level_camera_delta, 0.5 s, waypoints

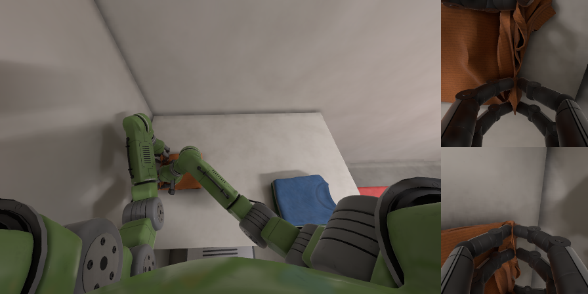R -271 694 245, -65 75 -8, -75 -66 -10, 0, tips 18 -10 145, 18 5 143, -18 8 144, -18 -7 144. L -288 701 373, 3 100 1, -99 3 -12, 1, tips 18 9 144, 18 -8 143, -18 -8 144, -18 8 144. Base. Head -3 58. Camera 742, 0 85 53, 100 0 0

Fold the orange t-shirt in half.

R493499499501500494509t500493501i500511503m500508502r500491502 L493503500500500500508t500507502i500491503m500491502r500508502
